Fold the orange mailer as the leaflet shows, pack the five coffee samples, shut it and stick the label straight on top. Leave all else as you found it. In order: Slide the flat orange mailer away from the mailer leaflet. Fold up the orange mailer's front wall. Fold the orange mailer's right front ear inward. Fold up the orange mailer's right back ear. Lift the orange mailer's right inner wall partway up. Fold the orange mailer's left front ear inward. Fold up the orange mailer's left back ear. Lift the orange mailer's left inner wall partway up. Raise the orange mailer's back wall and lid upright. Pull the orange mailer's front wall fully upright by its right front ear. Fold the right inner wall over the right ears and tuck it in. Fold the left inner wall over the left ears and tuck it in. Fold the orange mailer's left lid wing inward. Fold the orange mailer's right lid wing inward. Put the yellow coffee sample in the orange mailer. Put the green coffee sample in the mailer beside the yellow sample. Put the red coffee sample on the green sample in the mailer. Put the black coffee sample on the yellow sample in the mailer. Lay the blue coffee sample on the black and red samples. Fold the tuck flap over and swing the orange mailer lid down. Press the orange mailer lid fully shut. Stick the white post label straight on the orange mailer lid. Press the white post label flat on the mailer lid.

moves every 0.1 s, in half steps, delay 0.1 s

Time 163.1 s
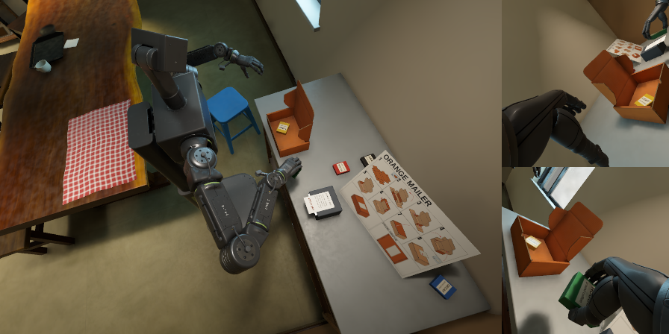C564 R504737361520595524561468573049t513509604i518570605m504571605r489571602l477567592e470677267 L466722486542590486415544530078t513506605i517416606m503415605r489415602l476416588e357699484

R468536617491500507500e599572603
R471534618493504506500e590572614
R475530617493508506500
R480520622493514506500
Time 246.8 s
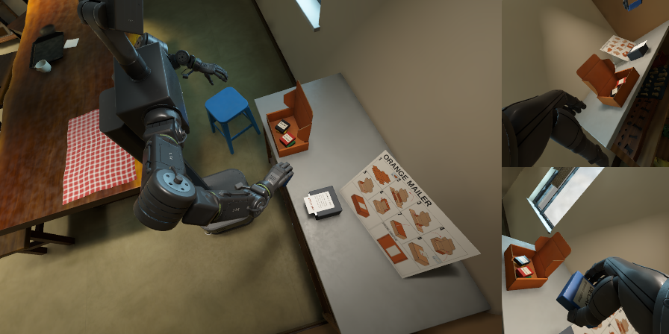C564 R494694332527590535555456571049t513507604i517569605m503568605r490569602l477565591e439602282 L419721479537593492410538520078t513506605i517416606m503415605r489415602l477416588e318685456

R499506502e500508500 L499508502e500508500
R500520500e500522500 L500520500e500522500
R499538498e500540500 L499538498e500538500
R500554500e501554498 L500554500e501550498
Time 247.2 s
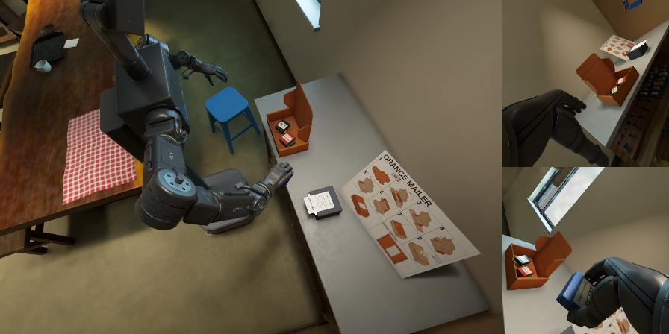C564 R494697332527590535555456571049t513507604i517569605m503568605r490569602l477565591e439605282 L419724479537593492410538520078t513506605i517416606m503415605r489415602l477416588e318688456

R498564501e502564493 L498564501e501554498
R499558502e501560496 L499560502e501554498
R498554501e499554498 L498554501e500552500
R498550501e501550502 L498550501e500552500
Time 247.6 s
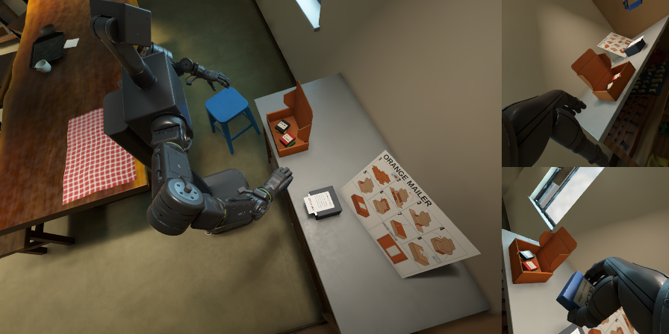C564 R494708332527590535555456571049t513507604i517569605m503568605r490569602l477565591e439615281 L419735479537593492410538520078t513506605i517416606m503415605r489415602l477416588e318698455

R498550501e501550502 L498550501e500552500
R498550501e500550500 L498552501e500552500
R500544500e499544502 L501546502e499550502
R500530500e498532507 L500532500e497542505
